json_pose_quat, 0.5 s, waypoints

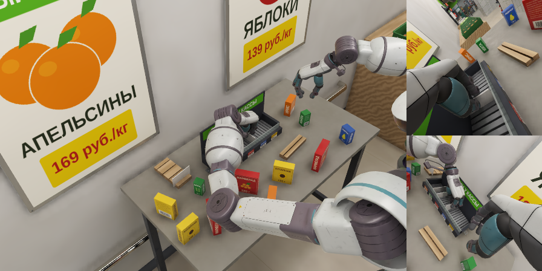R 619 -330 264, 0 0 -100, 88 47 0, 24, tips 21 36 153, 34 80 155, 9 80 154. L 764 -129 66, 15 -13 -98, -1 99 -14, 0, tips 22 -47 153, 33 -64 155, 9 -65 154. Base. Camera -105 829 1338, 55 -44 -70, -66 -75 -5
{"right": {"position": [0.619, -0.330, 0.264], "rotation": [0.001, -0.513, -0.858, 0.000], "gripper": 0.024, "thumb": [0.021, 0.036, 0.153], "index": [0.034, 0.080, 0.155], "middle": [0.009, 0.080, 0.154]}, "left": {"position": [0.764, -0.129, 0.066], "rotation": [0.073, -0.012, 0.995, -0.067], "gripper": 0.000, "thumb": [0.022, -0.047, 0.153], "index": [0.033, -0.064, 0.155], "middle": [0.009, -0.065, 0.154]}, "base": [0.000, 0.000, 0.000]}

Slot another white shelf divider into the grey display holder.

{"right": {"position": [0.620, -0.330, 0.264], "gripper": 0.025, "thumb": [0.022, 0.035, 0.154], "middle": [0.008, 0.079, 0.154]}, "left": {"position": [0.765, -0.133, 0.055], "rotation": [0.065, -0.010, 0.997, -0.037], "thumb": [0.026, -0.073, 0.142], "index": [0.030, -0.050, 0.149], "middle": [0.008, -0.053, 0.148]}}
